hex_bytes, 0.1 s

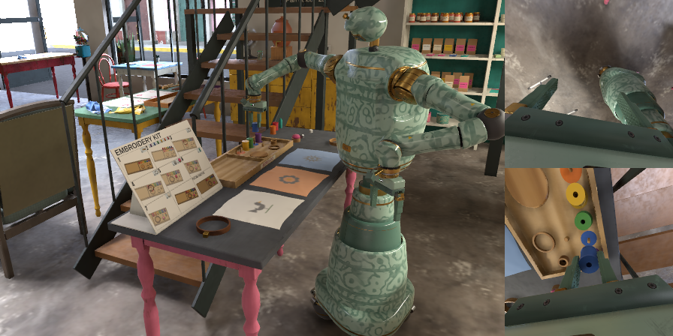R 5 566 2170, 0 100 1, -89 0 46, 31. L 418 629 1296, 0 100 0, -37 0 93, 110. Base. Camera 1520, -1 35 94, 100 2 0

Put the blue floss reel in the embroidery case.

8187FC8587FE7F27EBBEB800800800800800800000800800800
